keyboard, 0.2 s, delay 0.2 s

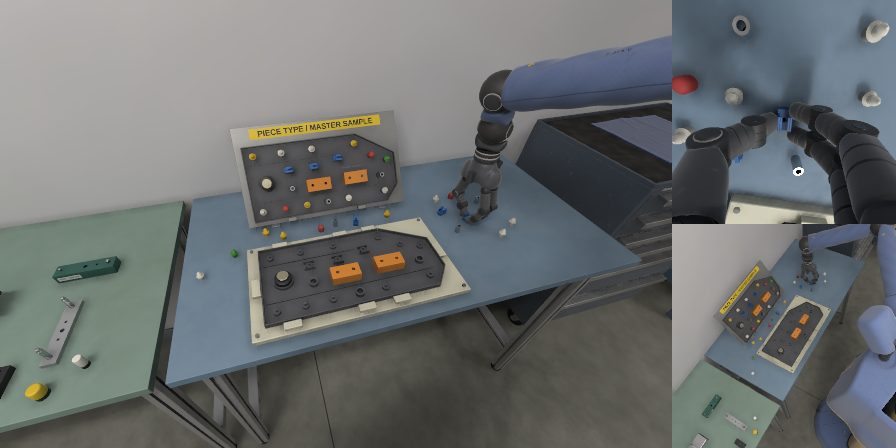R 404 585 669, 4 100 -8, 50 -9 -86, 10, tips 0 -17 176, 15 15 178, -15 15 178. Head -2 43. Camera 595, 0 68 73, 100 0 0

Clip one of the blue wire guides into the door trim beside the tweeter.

> a1 r8 x10
